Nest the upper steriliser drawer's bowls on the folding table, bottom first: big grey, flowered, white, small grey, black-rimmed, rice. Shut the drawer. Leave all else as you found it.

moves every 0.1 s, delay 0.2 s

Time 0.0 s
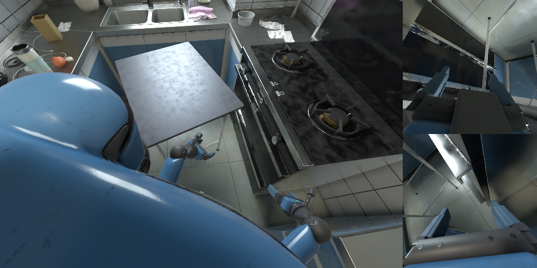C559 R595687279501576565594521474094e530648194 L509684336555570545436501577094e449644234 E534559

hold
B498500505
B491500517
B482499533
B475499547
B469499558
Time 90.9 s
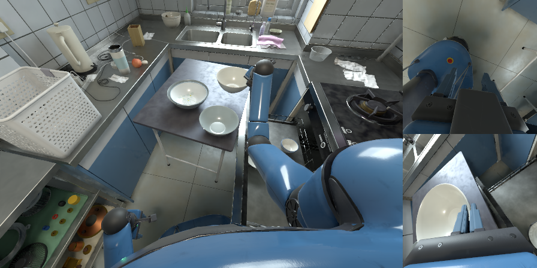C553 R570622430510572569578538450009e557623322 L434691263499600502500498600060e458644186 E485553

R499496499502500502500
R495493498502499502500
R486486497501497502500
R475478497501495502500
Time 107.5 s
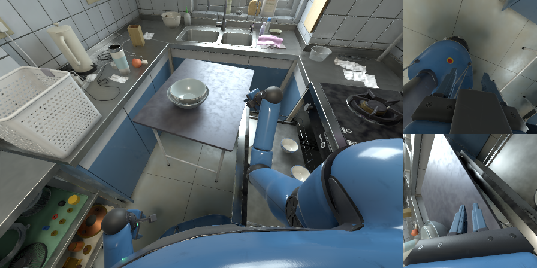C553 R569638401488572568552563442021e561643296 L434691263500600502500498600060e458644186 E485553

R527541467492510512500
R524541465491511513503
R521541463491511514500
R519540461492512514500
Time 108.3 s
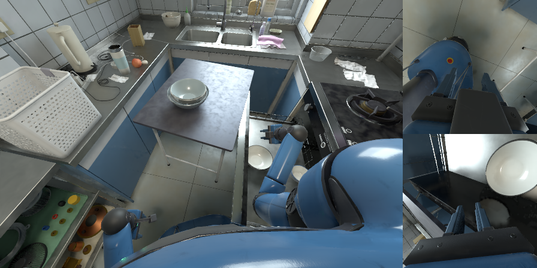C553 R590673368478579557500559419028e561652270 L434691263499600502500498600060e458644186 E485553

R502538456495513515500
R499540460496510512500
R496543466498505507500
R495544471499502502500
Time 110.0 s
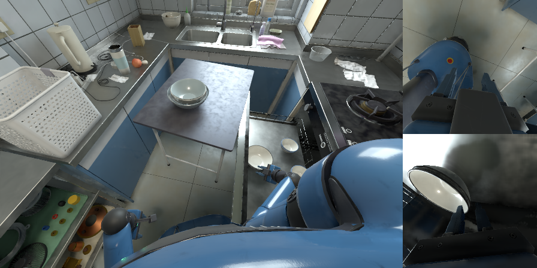C553 R589717340469577556466546418028e550654255 L434691263499600502500498600060e458644186 E485553

R499510506
hold
hold
hold
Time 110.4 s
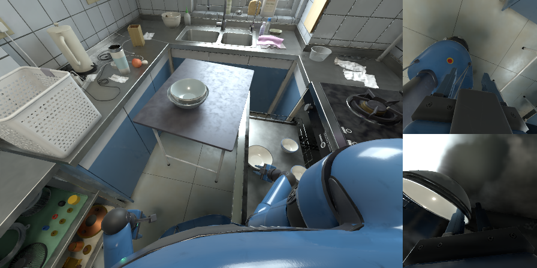C553 R588723344469577556466546418028e552654257 L434691263499600502500498600060e458644186 E485553

hold
hold
hold
hold
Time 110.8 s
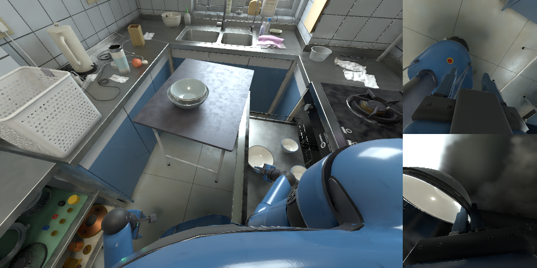C553 R588723344469577556466546418012e553654257 L434691263499600502500498600060e458644186 E485553

R502485499
R504470499
R505458501
R504453501
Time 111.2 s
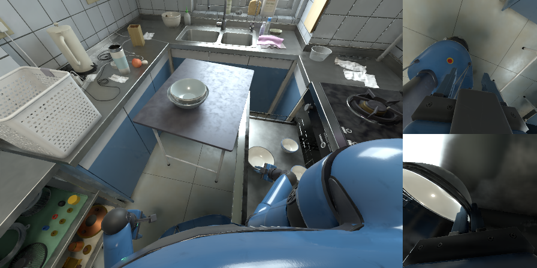C553 R589718343468578554466543417014e551654256 L434691263499600502500498600060e457644186 E485553

R504450500503500499500
R504451501
R504450502
R503447502
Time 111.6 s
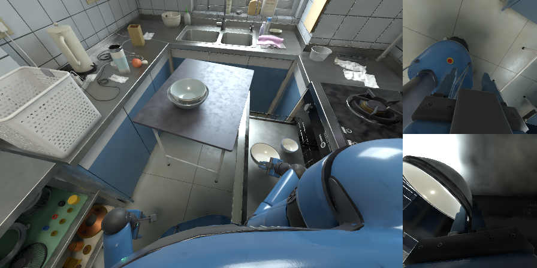C553 R590699343469578553465543417015e551654256 L434691263499600502500498600060e458644186 E485553

R501444504503501498500
R500443507
R501444516
R502447526504501499500
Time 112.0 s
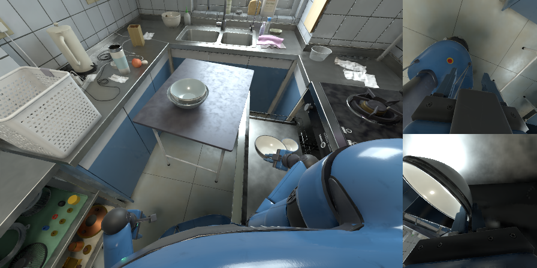C553 R591677344470579553464543417015e554654259 L434691263499600502500498600060e458644186 E485553

R501451533
R500454536503501499500
R499456538
R497459539504501499500
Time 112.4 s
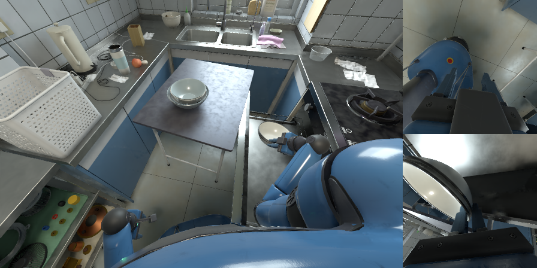C553 R591657357471579554463543418015e564651272 L434691263499600502500498600060e457644186 E485553

R495461541
R494463542503501499500
R493463542
R493463542503501499500
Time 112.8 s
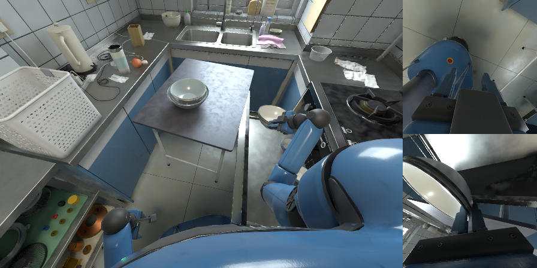C553 R589641375471578555462543418014e572644290 L434691263499600502500498600060e457644186 E485553

R493463543503501499500
R492464542
R486464540503501499500
R479466537503502499500
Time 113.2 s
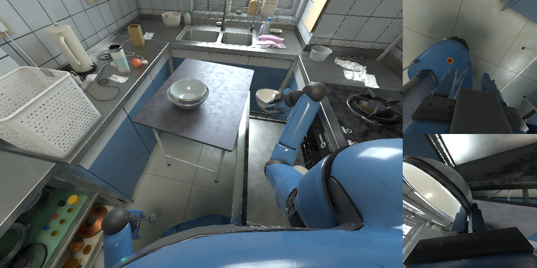C553 R586627394472579555461543418014e575632307 L434691263499600502500498600060e457644186 E485553

R468470529
R458475519503501498500
R450481511503502499500
R447484506
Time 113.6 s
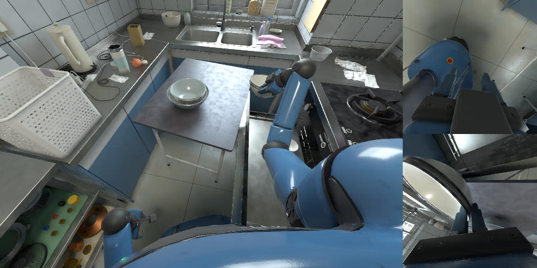C553 R569614408474579556459543420014e570624319 L434691263499600502500498600060e457644186 E485553

R447487503503501499500
R448487503
R447487503
R447486503502501500500
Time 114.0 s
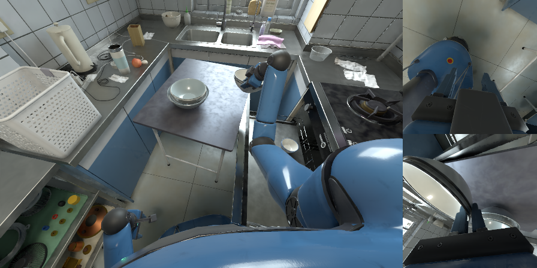C553 R549611410475578557457544421014e557623322 L434691263499600502500498600060e458644186 E485553

R447486503
R447487503503501499500
R446490501
R446492500503501499500
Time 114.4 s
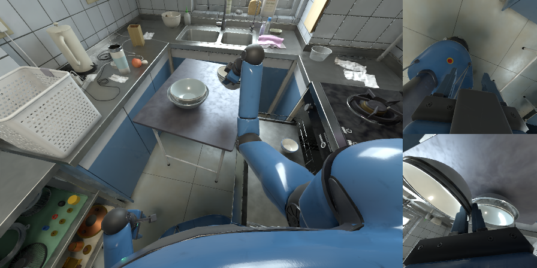C553 R526606412476578557455544422014e544620325 L434691263499600502500498600060e458644186 E485553

R446494499502501499500
R446497498502501499500
R446498497
R447498497502501499500
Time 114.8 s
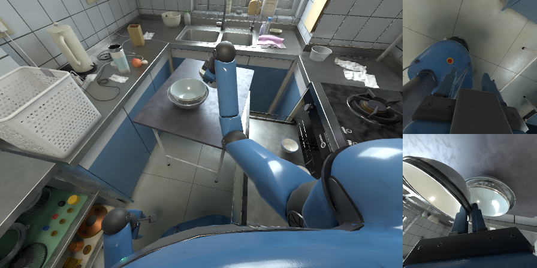C553 R501605412478578558454544423014e529617325 L434691263499600502500498600060e458644186 E485553

R448499497
R451499497503501499500
R461499497
R472497497
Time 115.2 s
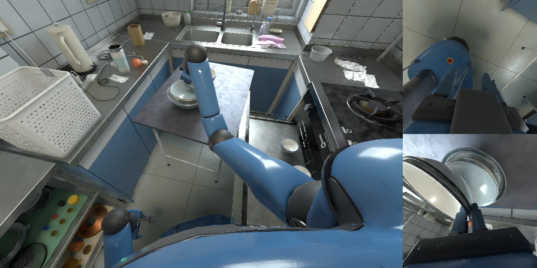C553 R478607411479578558453544424014e517613323 L434691263499600502500498600060e458644186 E485553

R486496498
hold
hold
hold
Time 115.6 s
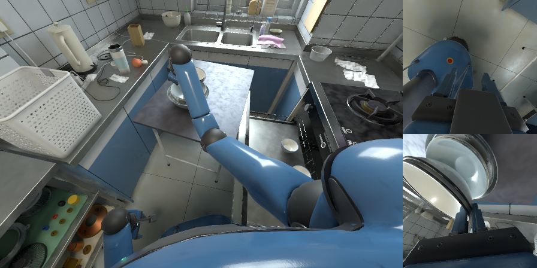C553 R470607411479578559452544424014e513611322 L434691263499600502500498600060e458644186 E485553

R501497499502500499500
hold
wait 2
R500507500503500497500
R499518501504500496500
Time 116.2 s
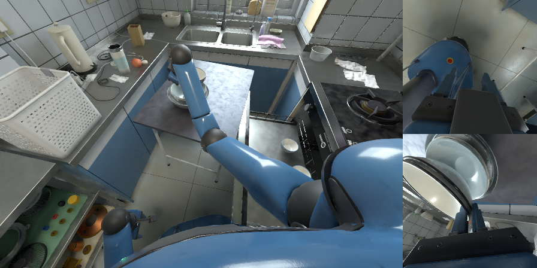C553 R471607411478578558452544424014e513611322 L434691263499600502500498600060e458644186 E485553

R498525500504500495500
R499524501504500495500
R500521500503500496500
R501516499
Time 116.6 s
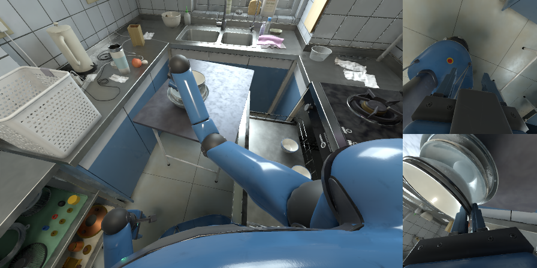C553 R470618412482578561455548425014e513617318 L434691263499600502500498600060e458644186 E485553

R500512499502500498500
R500509499
R501504499
R501499499
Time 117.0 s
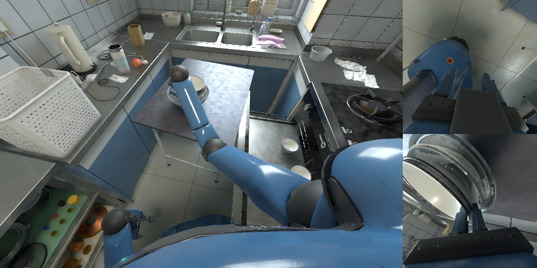C553 R470626412484578561456549425014e514620316 L434691263499600502500498600060e458644186 E485553

hold
hold
R501496499502500499510
R500496499502500499508
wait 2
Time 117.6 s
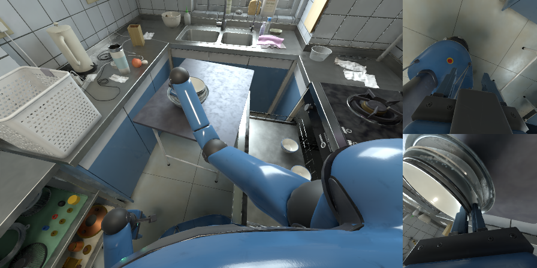C553 R470626412484578561456549425020e514620316 L434691263499600502500498600060e458644186 E485553

R500499498
R500500498501500499500
hold
hold
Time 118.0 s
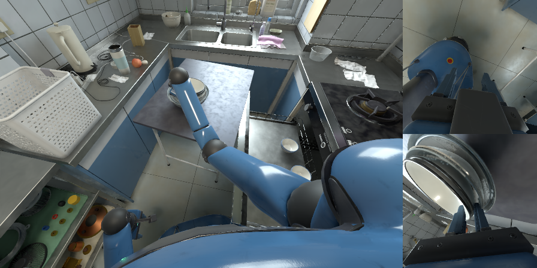C553 R470625412485577562456551426023e514620316 L434691263499600502500498600060e458644186 E485553

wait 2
R499488492
R498476485
R498468481
R502470481
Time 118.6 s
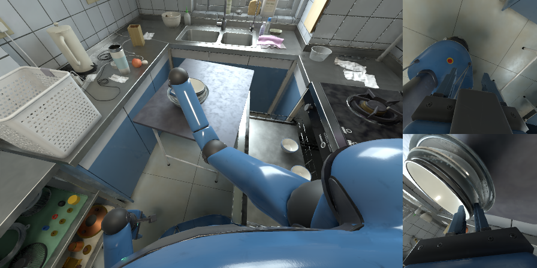C553 R470622410485577562456551426023e513620315 L434691263499600502500498600060e458644186 E485553

R514478483500503500500
R529488485499506501500
R543500489499509501500
R552508492500510501503
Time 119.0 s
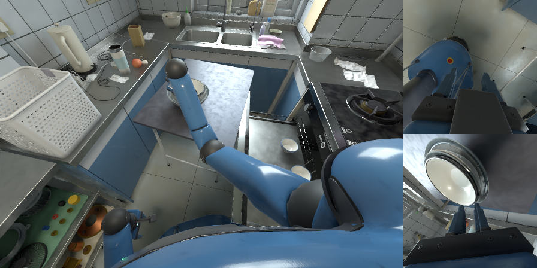C553 R476611401487577563453551428022e513621315 L434691263500600502500498600060e458644186 E485553

R555511492500511501500
R555512492499511501500
R555512493499511501500
R555512493499511501504
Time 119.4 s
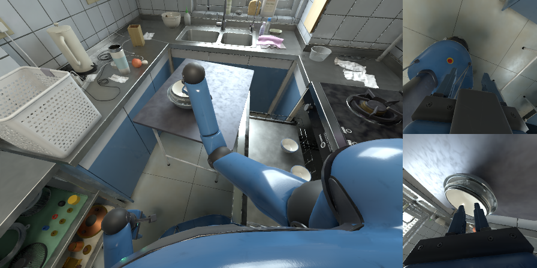C553 R495614398494576564442550435022e523629312 L434691263499600502500498600060e458644186 E485553

R555512493500511501500
R555512492500510501505
R554514491499510501500
R552517489499510501500
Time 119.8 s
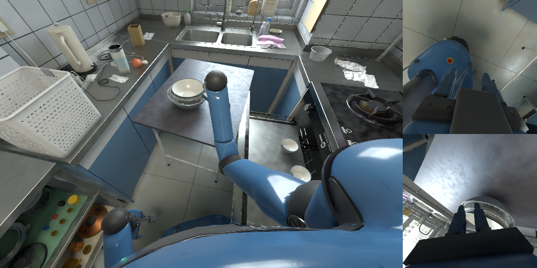C553 R520619395503577564432548445027e535636307 L434691263500600502500498600060e458644186 E485553

R550521488500510501500
R548524487500509501500
R545526485500508501500
R543529484500508501500
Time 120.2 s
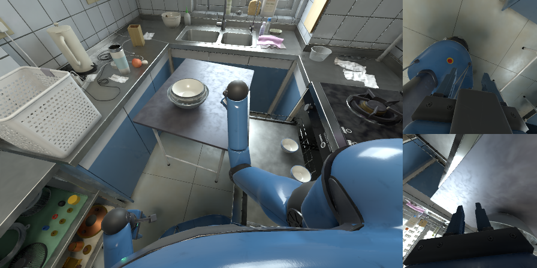C553 R545629389511577563423546457027e544643299 L434691263500600502500498600060e458644186 E485553

R541532483500507500500
R540533482500507500500
R539533482500507501500
R539534482500506501500
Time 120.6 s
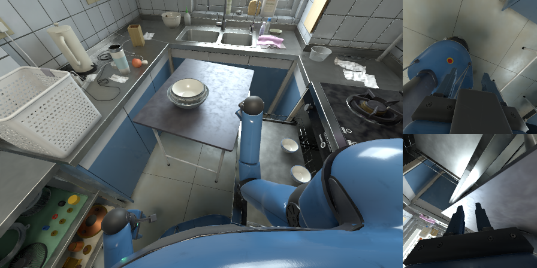C553 R561641383516577561418545464027e551649285 L434691263499600502500498600060e458644186 E485553

R539535482500506501500
R539534481500507500500
R538533480500507500500
R538532480500507501500
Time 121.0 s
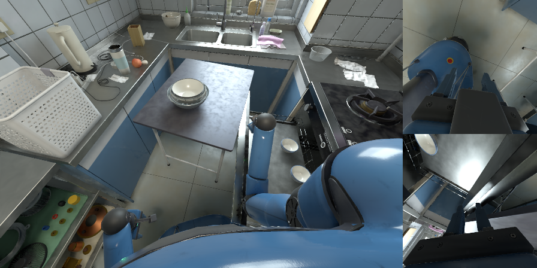C553 R579656375521578560414544473027e553653271 L434691263499600502500498600060e458644186 E485553

R539531477500508501500
R540529474499509501500
R539527472499510501500
R538525469500511501500
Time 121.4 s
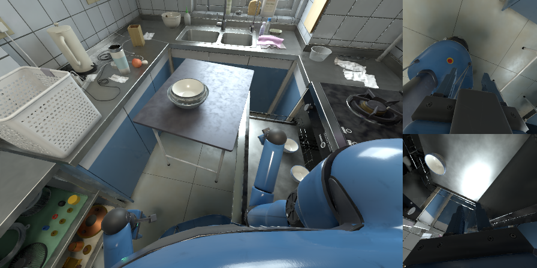C553 R596671365526578557411542483027e553654262 L434691263499600502500498600060e458644186 E485553

R538522466500512501500
R538521465500513501500
R537520464500513501500
R537520464499513501500
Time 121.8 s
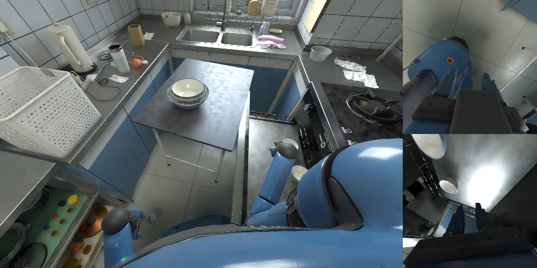C553 R613681351533579551408540498027e550654255 L434691263499600502500498600060e458644186 E485553

R536524466499513501500
R535528472500511501500
R529536484500507501500
R522542496499504500500
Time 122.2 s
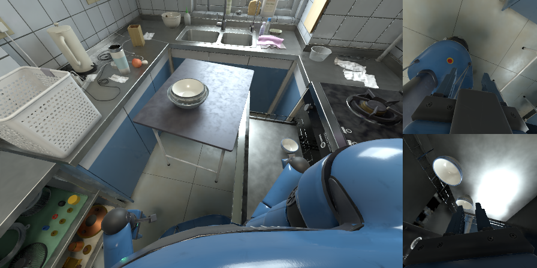C553 R629692336541580544409538515027e549654254 L434691263499600502500498600060e458644186 E485553

R515537502
R510526504
R505513503
R501504501
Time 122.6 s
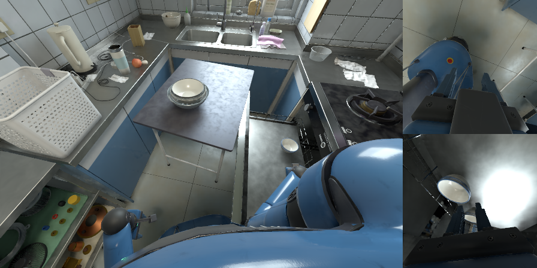C553 R638708333542580542409538519027e553654257 L434691263499600502500498600060e458644186 E485553

hold
hold
R505510503
R510521506
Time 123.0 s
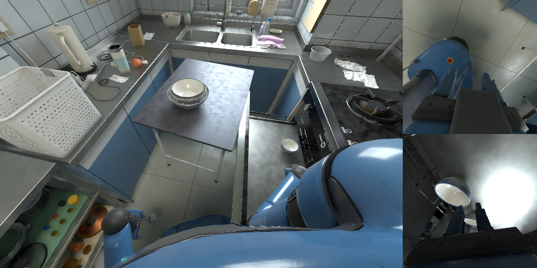C553 R639711334543580542410538519027e553654258 L434691263499600502500498600060e458644186 E485553

R512526506
R512526506
R511524506
R509519505501500500473
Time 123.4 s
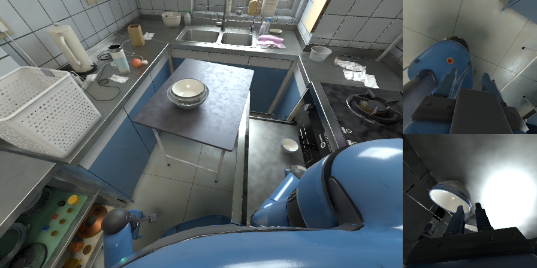C553 R643721336543580542409538519027e559654262 L434691263499600502500498600060e458644186 E485553

R505511503
hold
hold
hold
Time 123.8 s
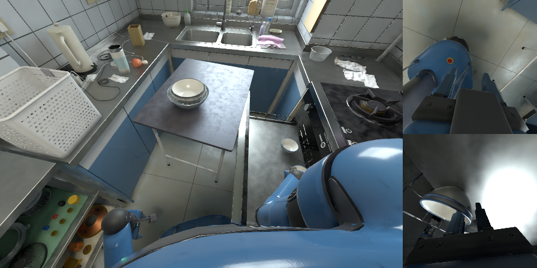C553 R646726338543580542410538520015e563653265 L434691263499600502500498600060e458644186 E485553

hold
hold
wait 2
R499484500
R497469500
